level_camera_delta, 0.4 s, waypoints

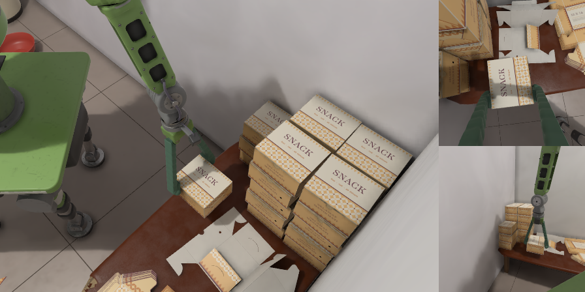R -77 973 553, 14 98 -12, -69 1 -73, 122. Camera 1095, 0 83 56, 100 0 0

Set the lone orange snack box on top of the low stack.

R552353520500500501490
